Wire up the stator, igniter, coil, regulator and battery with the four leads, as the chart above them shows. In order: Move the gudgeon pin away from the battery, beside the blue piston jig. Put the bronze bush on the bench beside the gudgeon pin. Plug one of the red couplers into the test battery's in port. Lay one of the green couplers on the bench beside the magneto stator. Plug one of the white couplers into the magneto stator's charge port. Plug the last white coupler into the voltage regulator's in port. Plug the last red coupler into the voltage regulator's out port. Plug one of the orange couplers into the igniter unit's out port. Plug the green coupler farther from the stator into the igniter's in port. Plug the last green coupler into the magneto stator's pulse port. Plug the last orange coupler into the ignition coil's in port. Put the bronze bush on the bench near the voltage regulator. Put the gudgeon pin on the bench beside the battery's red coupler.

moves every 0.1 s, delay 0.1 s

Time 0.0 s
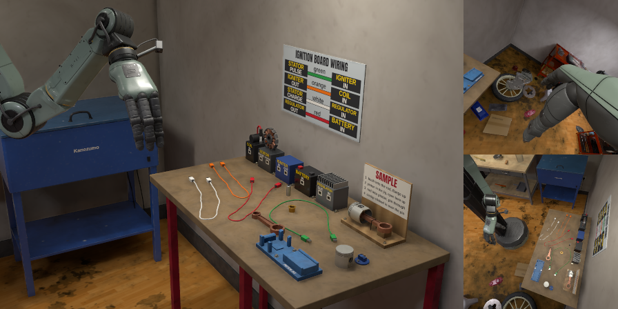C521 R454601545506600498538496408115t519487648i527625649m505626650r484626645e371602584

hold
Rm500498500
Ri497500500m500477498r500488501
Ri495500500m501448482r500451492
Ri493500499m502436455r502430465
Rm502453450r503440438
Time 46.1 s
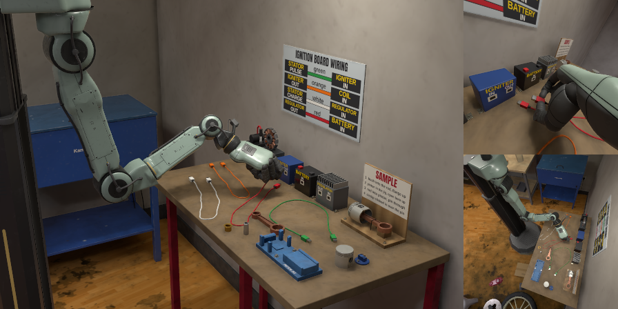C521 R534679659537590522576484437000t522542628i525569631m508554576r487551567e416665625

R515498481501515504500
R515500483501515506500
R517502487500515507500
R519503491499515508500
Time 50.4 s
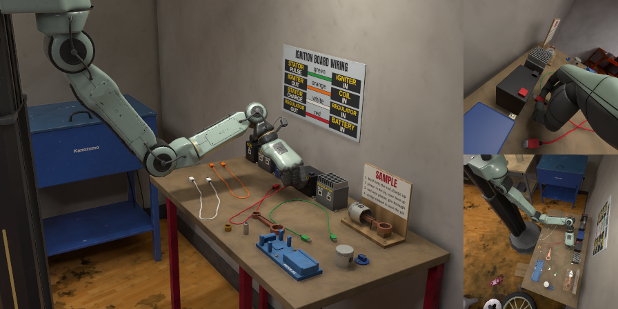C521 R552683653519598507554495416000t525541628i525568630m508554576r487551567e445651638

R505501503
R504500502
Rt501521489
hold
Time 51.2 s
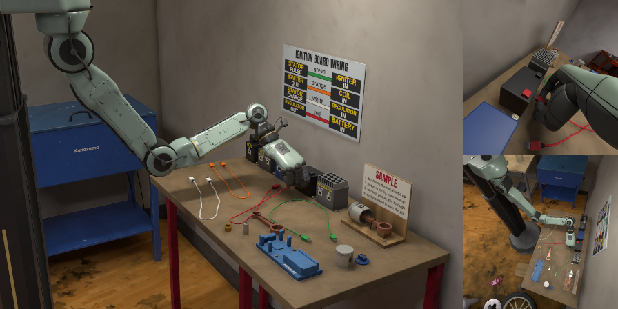C521 R553683654520598507554495416000t525542628i525568630m508554576r487551567e446650638

R492500496
R493500496
hold
hold
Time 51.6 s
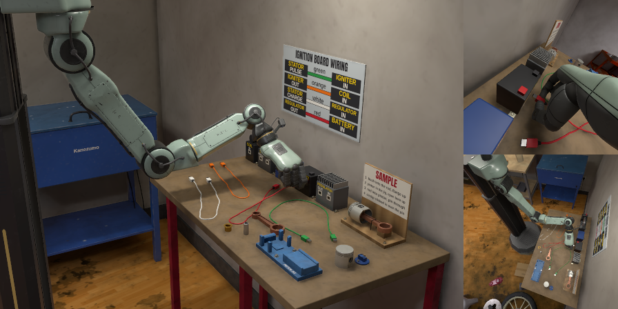C521 R551683653520598507554495416000t525542628i525568630m508554576r487551567e444652637

R500500500
R500500500499500501500
R502498502498501503500
R503496503497501504500
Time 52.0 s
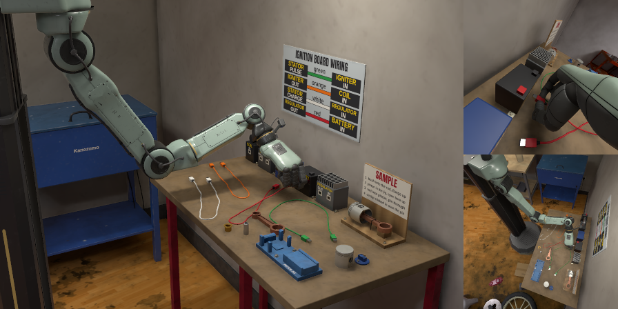C521 R551683653519598506554495416000t525542628i525568630m508554576r487551567e445651638

R505497504497501503500
R505499503
R504500502
R504499502
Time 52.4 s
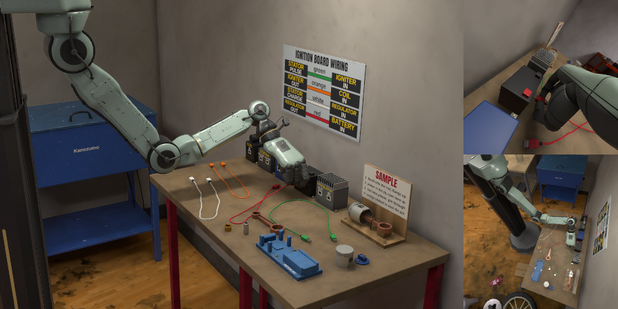C521 R552682654515599503553494416000t524542628i525568630m508554576r487551567e449648640

R504499502t501520488
hold
hold
hold
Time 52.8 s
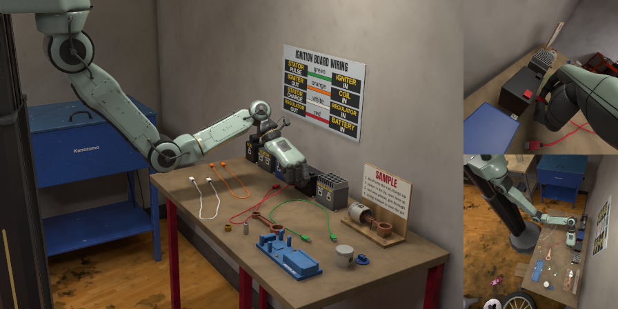C521 R553682654515599503553494416000t523542629i525568631m508554576r487551567e449648640

R497500499
R492500496
R493500496
R497499498
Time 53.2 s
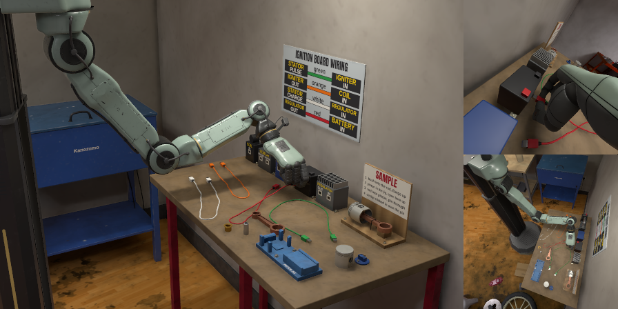C521 R551682653515599503554494416000t524542629i525568630m508554576r487551567e447650639

hold
hold
hold
hold
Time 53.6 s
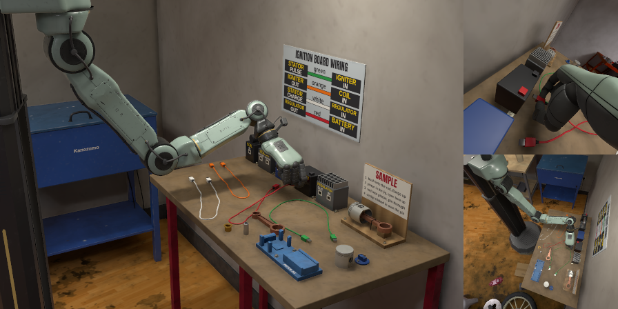C521 R551682653515599503553494416000t524542629i525568630m508554576r487551567e447650639

hold
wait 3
R502500501501502498500
R503499503502505497500
R504499503
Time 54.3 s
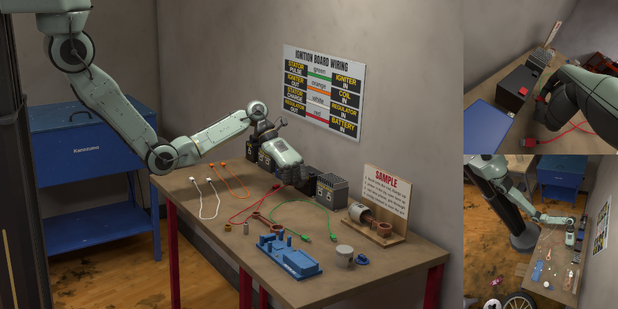C521 R551682653517598503551494414000t524542629i525568630m508554576r487551567e447649639

R505500503
R505500503
R504499502
R504499502
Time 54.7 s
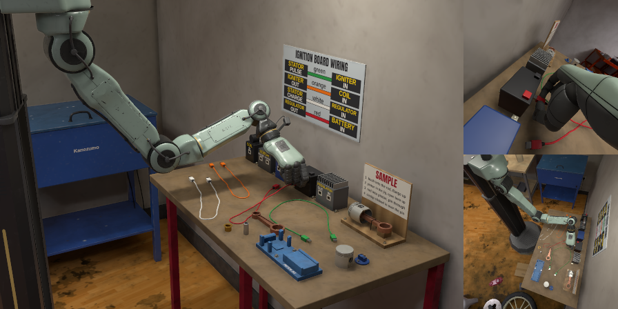C521 R553682654518598504549494413000t523542628i525568630m508554576r487551567e449648640

hold
hold
hold
R497499499
